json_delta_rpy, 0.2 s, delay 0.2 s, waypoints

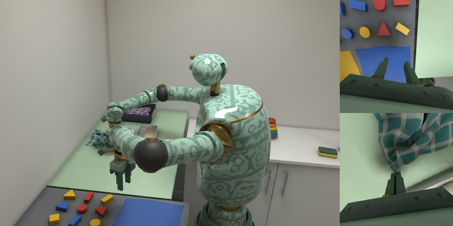R 600 -158 35, 1 0 -100, -25 -97 0, 3. L 430 255 125, 0 0 -100, -28 -96 0, 43. Base. Camera 128 1188 857, 13 -91 -40, -99 -15 3

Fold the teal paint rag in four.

{"right": {"position": {"x": -17.8, "y": 71.2, "z": 9.0}, "rotation": {"roll": -0.2, "pitch": 0.0, "yaw": -9.5}, "grip": 0.00}, "left": {"position": {"x": -1.6, "y": 13.0, "z": -2.1}, "rotation": {"roll": 0.0, "pitch": 0.0, "yaw": 1.9}}, "base": {"forward": -0.3, "left": 0.0, "turn_left": 0.0}}
